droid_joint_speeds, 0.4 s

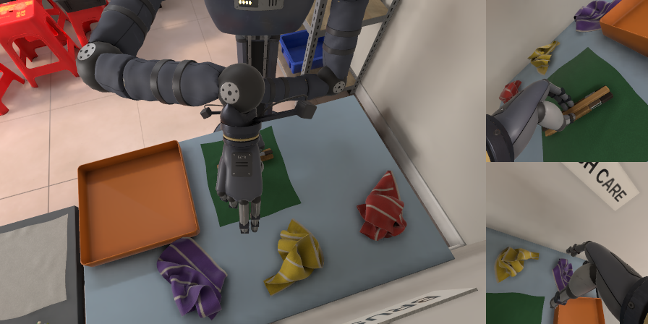R joints 82 18 -73 90 47 -90 66, 611 -14 323, 0 0 -100, 100 0 0, 96, tips 15 -12 123, 24 105 124, 6 106 125, -10 40 66, -21 39 59. L joints 15 4 -67 104 -22 -102 80, 374 -36 37, 0 0 -100, -95 -32 0, 12, tips 15 -32 125, 24 -58 125, 6 -58 126, -10 -43 56, -22 -42 51. Torso joints 765. Base. Camera 797 -7 847, -45 -4 -89, -3 100 -3

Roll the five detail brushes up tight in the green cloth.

[0.00, 0.00, 0.00, 0.00, 0.00, 0.00, 0.00, 0.00, 0.000, 0.000, 0.000, 0.000, 0.000, 0.000, 0.000, 0.000, 0.000, 0.000, 0.000, 0.000, 0.000, 0.000, 0.000, 0.00, 0.00, 0.00, 0.00, 0.00, 0.00, 0.00, 0.60, -0.001, 0.031, 0.000, 0.000, -0.036, 0.000, 0.000, -0.037, 0.000, 0.001, 0.001, 0.008, 0.001, 0.008, 0.010, 0.000, 0.000, 0.000, 0.000]
